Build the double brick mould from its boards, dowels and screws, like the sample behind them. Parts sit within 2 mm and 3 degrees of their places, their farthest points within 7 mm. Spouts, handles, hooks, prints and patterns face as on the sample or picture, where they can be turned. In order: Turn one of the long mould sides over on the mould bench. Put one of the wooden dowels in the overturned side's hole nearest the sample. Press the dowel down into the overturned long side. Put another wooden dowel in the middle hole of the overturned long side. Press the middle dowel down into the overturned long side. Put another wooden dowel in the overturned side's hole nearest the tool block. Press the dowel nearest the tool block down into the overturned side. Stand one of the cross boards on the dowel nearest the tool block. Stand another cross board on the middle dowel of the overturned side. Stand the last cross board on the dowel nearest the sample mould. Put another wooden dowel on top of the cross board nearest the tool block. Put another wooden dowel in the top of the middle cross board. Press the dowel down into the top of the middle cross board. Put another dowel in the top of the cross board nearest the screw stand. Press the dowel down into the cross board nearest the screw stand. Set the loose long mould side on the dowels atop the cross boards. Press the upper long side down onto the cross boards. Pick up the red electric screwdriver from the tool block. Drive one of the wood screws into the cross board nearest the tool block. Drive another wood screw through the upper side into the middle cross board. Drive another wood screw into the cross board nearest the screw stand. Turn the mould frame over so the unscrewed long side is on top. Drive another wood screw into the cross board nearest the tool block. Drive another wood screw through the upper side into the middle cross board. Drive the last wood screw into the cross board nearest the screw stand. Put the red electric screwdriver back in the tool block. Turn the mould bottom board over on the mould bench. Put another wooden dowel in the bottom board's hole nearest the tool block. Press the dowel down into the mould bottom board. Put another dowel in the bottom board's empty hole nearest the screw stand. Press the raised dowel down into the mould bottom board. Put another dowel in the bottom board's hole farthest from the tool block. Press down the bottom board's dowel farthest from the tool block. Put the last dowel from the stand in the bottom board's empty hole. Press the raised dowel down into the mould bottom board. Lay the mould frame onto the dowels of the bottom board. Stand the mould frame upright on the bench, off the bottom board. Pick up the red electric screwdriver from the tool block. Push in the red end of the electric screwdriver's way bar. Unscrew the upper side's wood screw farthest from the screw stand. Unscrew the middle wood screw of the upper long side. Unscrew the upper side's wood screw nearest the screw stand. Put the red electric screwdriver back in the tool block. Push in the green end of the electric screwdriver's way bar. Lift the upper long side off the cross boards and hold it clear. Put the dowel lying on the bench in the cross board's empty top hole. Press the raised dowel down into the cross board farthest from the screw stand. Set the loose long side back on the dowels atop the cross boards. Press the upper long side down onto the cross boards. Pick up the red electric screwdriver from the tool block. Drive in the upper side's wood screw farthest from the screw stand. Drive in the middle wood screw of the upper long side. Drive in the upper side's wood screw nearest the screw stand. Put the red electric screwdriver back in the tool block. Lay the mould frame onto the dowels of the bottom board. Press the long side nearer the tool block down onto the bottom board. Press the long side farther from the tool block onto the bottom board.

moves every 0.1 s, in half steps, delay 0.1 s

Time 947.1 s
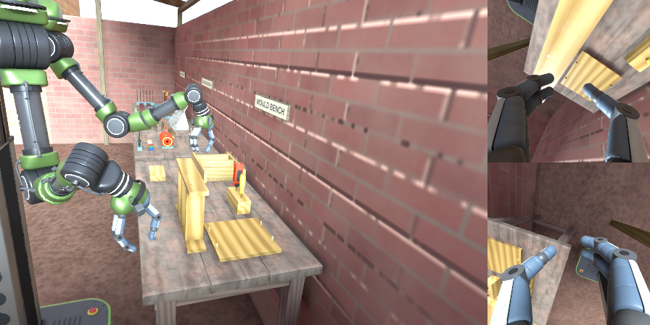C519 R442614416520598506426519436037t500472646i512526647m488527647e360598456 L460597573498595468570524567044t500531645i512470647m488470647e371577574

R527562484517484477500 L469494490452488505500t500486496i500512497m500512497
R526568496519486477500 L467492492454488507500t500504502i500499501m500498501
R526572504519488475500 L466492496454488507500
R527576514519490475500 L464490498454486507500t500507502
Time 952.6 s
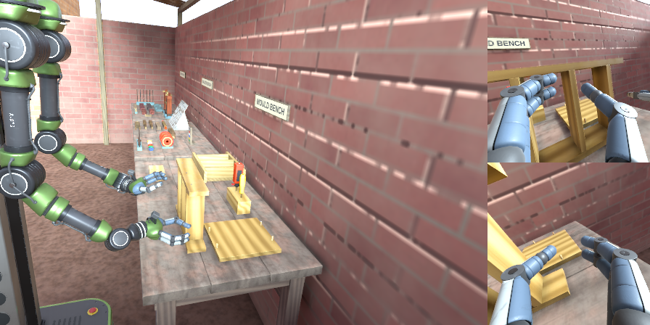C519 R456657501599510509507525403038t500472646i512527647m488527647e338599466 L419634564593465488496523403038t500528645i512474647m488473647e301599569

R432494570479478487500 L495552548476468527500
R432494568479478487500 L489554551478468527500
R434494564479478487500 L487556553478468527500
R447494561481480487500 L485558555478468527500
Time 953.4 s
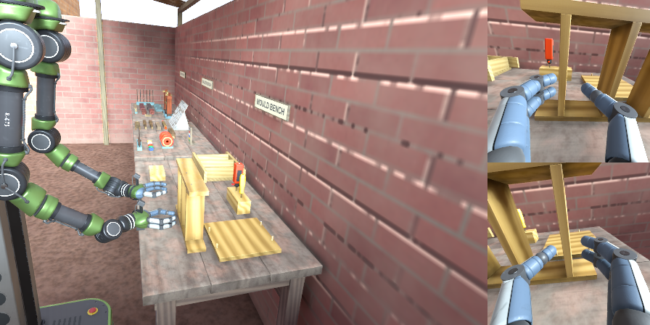C519 R439655523596500529529500404038t500472646i512527647m488527647e333598460 L417653583596497528528501404038t500528645i512474647m488473647e296598568

hold
R504500502
hold
L496496498500500500500
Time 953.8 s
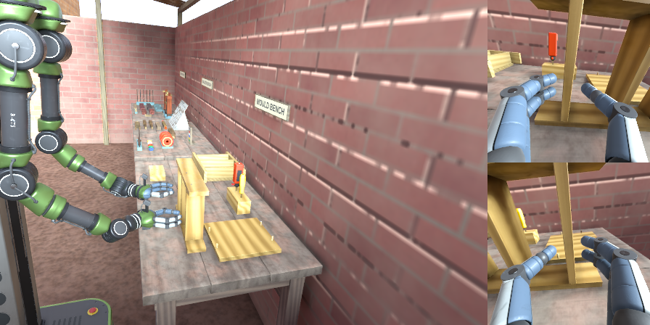C519 R443655525595500530530500405038t500472646i512527647m488527647e337599462 L423655586595499530530500405038t500528645i512474647m488473647e301599569

hold
L500500500
hold
hold
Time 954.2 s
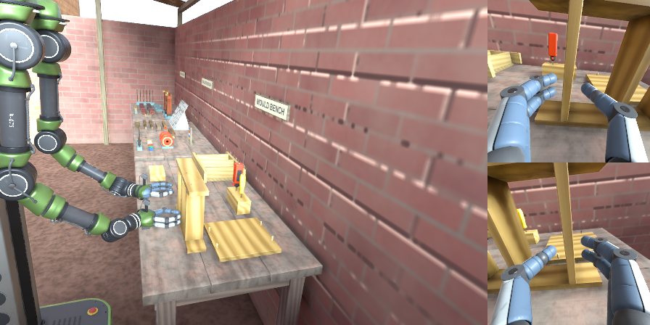C519 R443655525595500530530500405038t500472646i512527647m488527647e337599462 L423655586595499530530500405038t500528645i512474647m488473647e301599569

R520498507t500503499i500497499m500497499 L520500507t500497499i500503499m500503499
R543498516500498500500t500511497i500491498m500492498 L543502514500500502500t500488496i500510497m500510497
R559498521t500505499i500496499m500496499 L561500520t500496499i500504499m500504499
R563502520t500511497i500491498m500491498 L563502520t500487496i500511497m500511497
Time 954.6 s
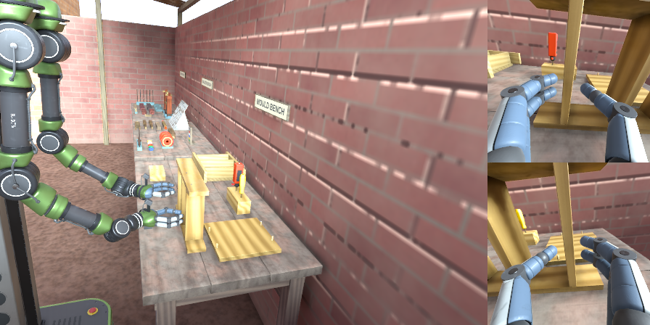C519 R446654526595499531531500405032t500475645i512524646m488525646e339599464 L426655587595499530530500405032t500525644i512476646m488476646e304599570

R555500519t500496502i500503501m500502501 L557500519t500505503i500496502m500497502
R543500516 L543500514
R525498509t500493502 L525498509t500508503
hold
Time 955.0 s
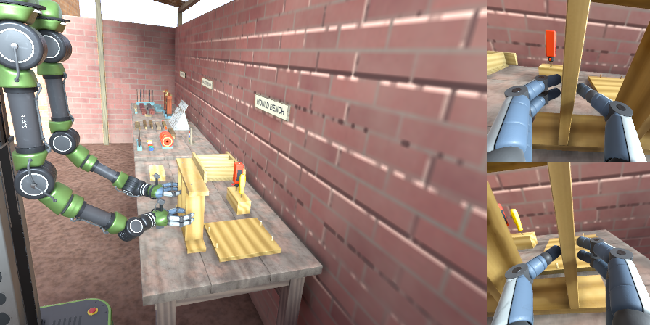C519 R457655530595500531531500405028t500477645i512522646m488522646e349600469 L437655591595500530530500405029t500523645i512478646m488478646e315599573

Li500499500
hold
hold
hold
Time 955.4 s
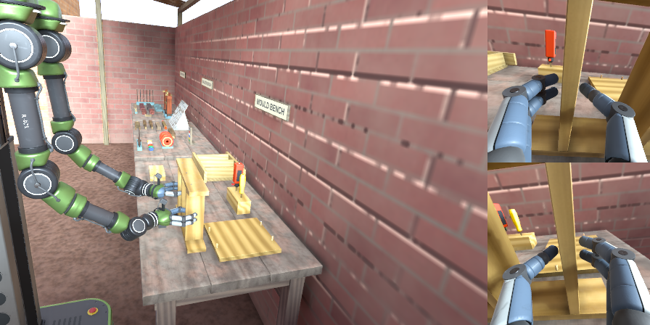C519 R457655530595500531531500405032t500475645i512524647m488524646e350600469 L438655591595500530530500405032t500525646i512476647m488476647e316599573

hold
L500500498
hold
hold
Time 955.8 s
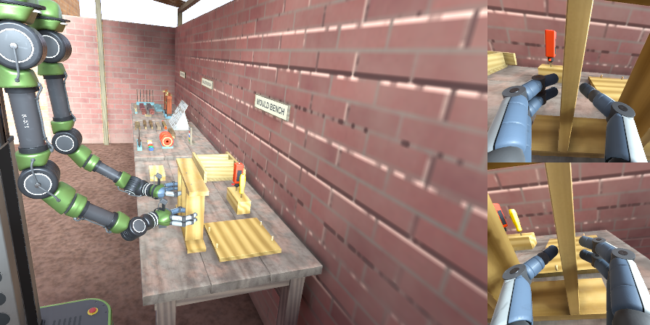C519 R458655530595500531531500405032t500475645i512524647m488524646e350600469 L438655591595500530530500405032t500525646i512476647m488476647e316599573

hold
Rt500504500i500496500m500496500 Lt500496500i500504500m500505500
Rt500505500i500495500 L498498500t500495500i500505500
Rt500505500i500495500m500495500 Lt500495500i500505500m500506500
Rt500505500i500495500m500495500 Lt500495500i500505500m500506500
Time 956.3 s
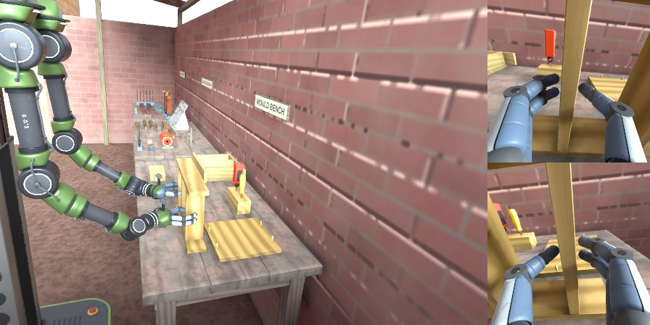C519 R458655530595500531531500405025t500478645i512520647m488521646e350600469 L438655591595500530530500405025t500522646i512479647m488480647e316599573

Rt500505500i500495500m500495500 Lt500495500i500505500m500506500
Rt500505500i500495500m500495500 Lt500495500i500505500m500506500
Rt500505500i500498500m500495500 Lt500495500i500505500m500501500
Rt500505500i500500499m500501500 Lt500499500i500501500m500502499
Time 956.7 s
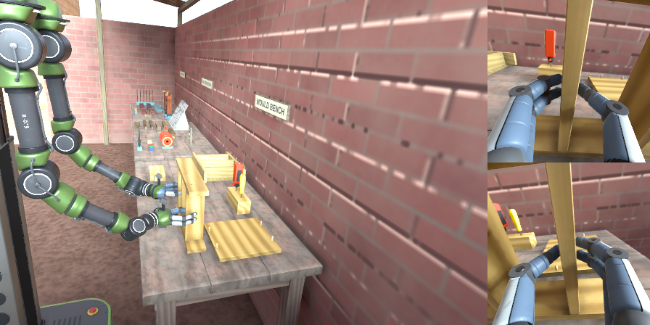C519 R458655530595500531531500405017t500483646i512517647m488517647e350600469 L438655591595500531531500405017t500517646i512483647m488484647e316599573

Rt500508497i500493498m500494498 Lt500487494i500511496m500513495
Rt500519490i500482493m500484493 Lt500475487i500520491m500523490
R498498498500502500500t500529482i500473488m500474488 Lt500468480i500527486m500528486
Rt500530481i500473487m500473487
Ri500473487 Lm500528486
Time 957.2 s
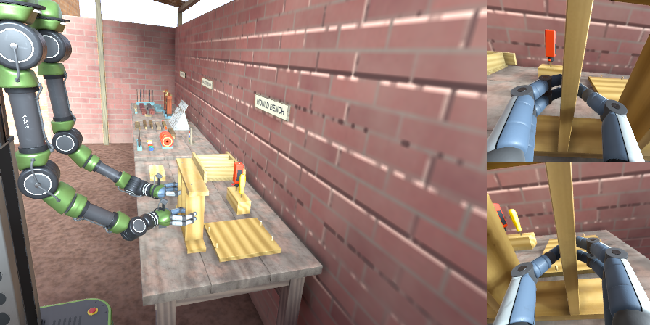C519 R458655530595500531531500405012t500486645i512515646m488515646e350600469 L438655591595500531531500405012t500514645i512485646m488485647e316599573

R496496498 L496496498t500470482
R496480496498498502500 L496480496500500502500
R496462492496498506500 L495460490498500506500
R493452478493498516500 L493452476493502516500
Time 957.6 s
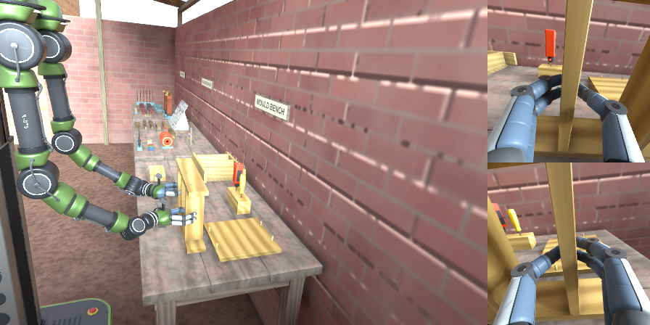C519 R457655530595501530530500405011t500487644i512515646m488515646e348600468 L438655591595501531531500405012t500514644i512485646m488486647e315599573

R490456465490498529500 L488456461490500529500
R487466453488498537500 L485468449486500537500
R491474450486500541500 L487474445486500541500
R495480450484500543500 L493480446484500543500
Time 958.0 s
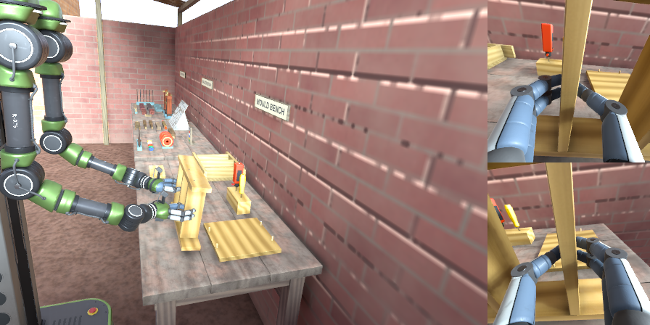C519 R456649525594516531531499405011t500487644i512515646m488515646e338599464 L437650585594518530531500405012t500514644i512485646m488485647e304599570

R497486452485500545500 L495484448484500543500
R497488452485498545500 L497486450484500543500
R497492454485498545500 L497488450484500543500
R499492452484498543500 L497490450484500543500
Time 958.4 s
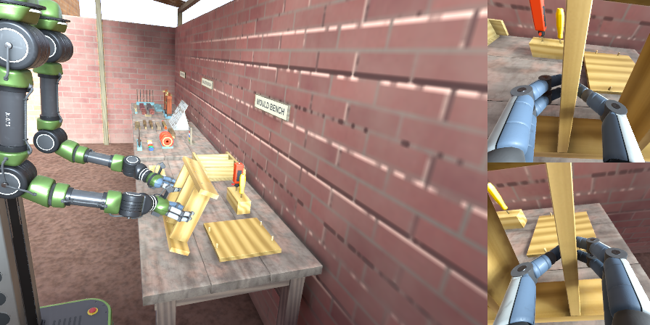C519 R456647516584546528532499405011t500487644i512515646m488515646e333598465 L435648576584547527532499405012t500514644i512485646m488485647e300599571

R499494452484498543500 L497492450484498543500
R497498452485500545500 L495496450484498543500
R497500452485500545500 L495498450484498543500
R497502452485500545500 L493500450484500543500
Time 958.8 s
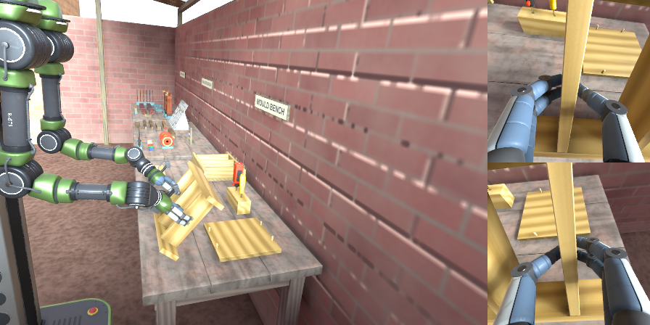C519 R456647508571566524533499405011t500487644i512515646m488515646e337599466 L435648568570567524533499406012t500514644i512485646m488485647e304599572

R493500450484498543500 L491498448484500543500
R489502449485498545500 L487500449484500543500
R487506449485498545500 L485504447484500543500
R483510447485498545500 L479510445484498543500
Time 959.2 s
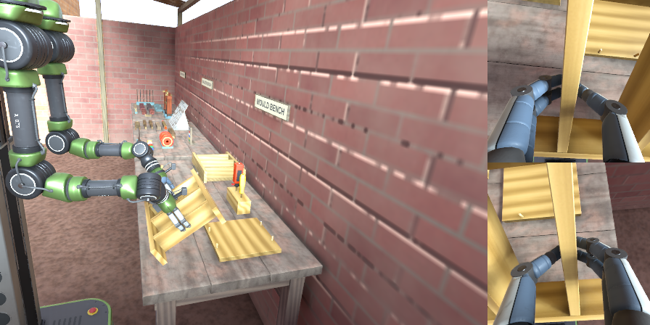C519 R454649499551585517533499406011t500487644i512515646m488515646e345600468 L433650559550585517533499406012t500514644i512485646m488485647e313600572

R481514445485498545500 L477512443484498543500
R475516443486498543500 L471514442484498543500
R469520444486498543500 L467516442484500543500
R463522442484498543500 L461518442484500543500
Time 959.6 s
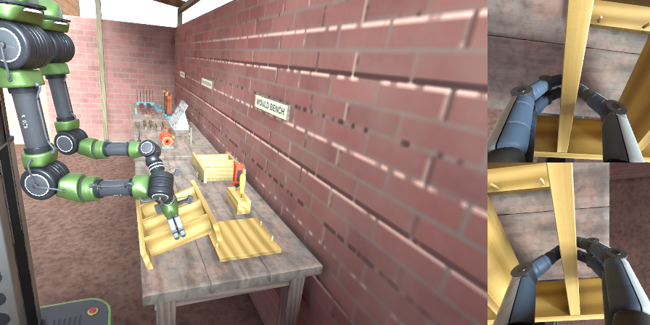C519 R450653488523597508534499406011t500487644i512515646m488515646e358599468 L428654548522597508535500406012t500514644i512485646m488485647e325598570

R461520444486498541500 L459518442484500541500
R470512460490500531500 L469512458488498529500
L483504479
hold
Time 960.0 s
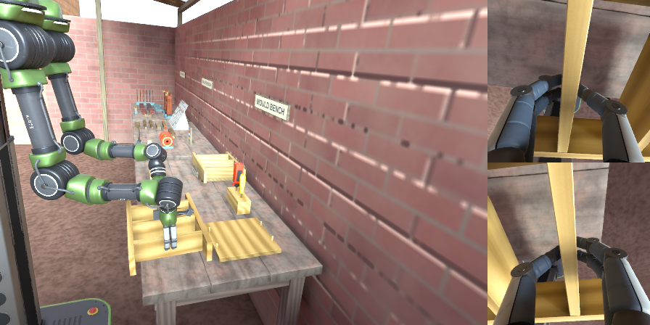C519 R445658479501600501535500406011t500487644i512515646m488515646e363598467 L422658539500600501535501406012t500514644i512485646m488485647e330597569

hold
R496494502
hold
hold
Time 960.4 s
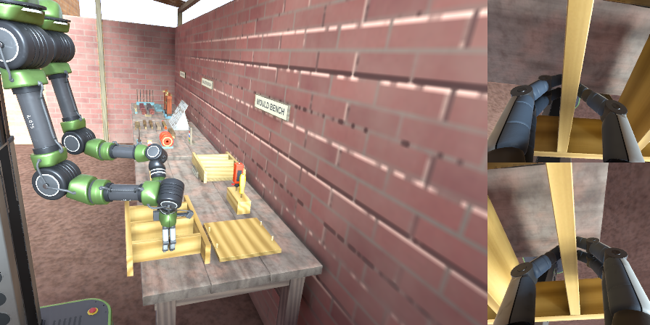C519 R444658479500600500535500406011t500487644i512515646m488515646e364598467 L422658539500600500535500406012t500514644i512485646m488485647e330597569

B501500500
Rt500529483m500473486 B502500500
B503500500
B504500500
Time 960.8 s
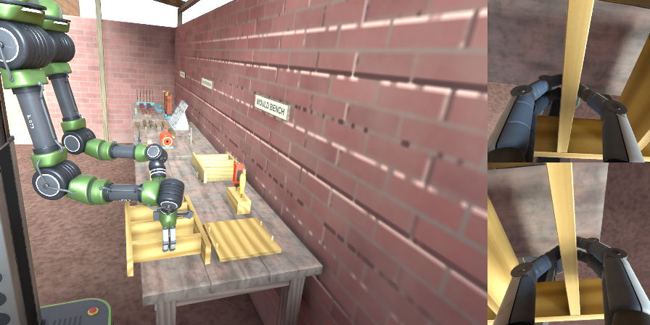C519 R445658479500600500535500406011t500487644i512515646m488515646e364598467 L422658539500600500535500406012t500514644i512485646m488485647e331597569

B506500500
B507501500
B507501500
B508500499
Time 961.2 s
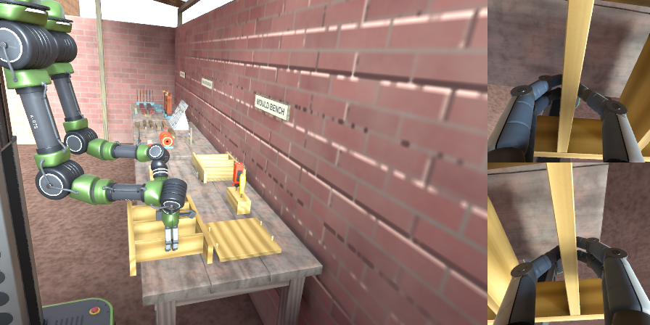C519 R447658480500600500535500406011t500487644i512515646m488515646e366598468 L424658540500600500535500406012t500514644i512485646m488485647e333597570

Lt500471483i500527487 B509500499
B510500500
B510500500
B510500500
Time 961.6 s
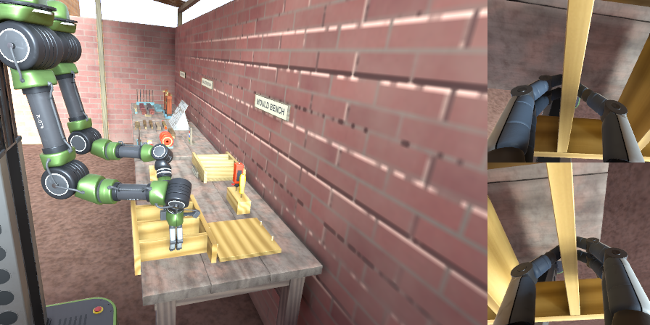C519 R450658481500600500534500406011t500487644i512515646m488515646e369598469 L428658541500600500535500406012t500514644i512486646m488485647e336597571

B510500499
B511500499
B511500500
B510501500
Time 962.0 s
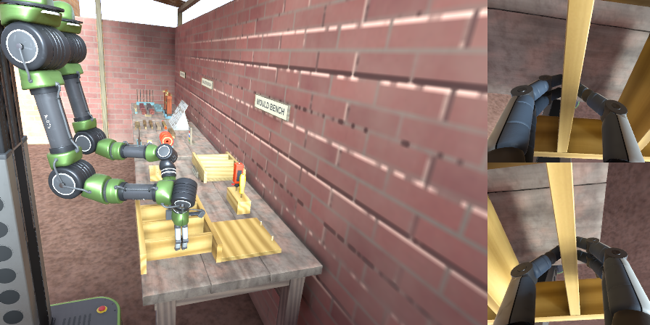C519 R454658482500600500534500406011t500487644i512515646m488515646e374598471 L432658542500600500535500406012t500514644i512486646m488485647e341597572

B510501500
B509500499
B509500500
B508500500
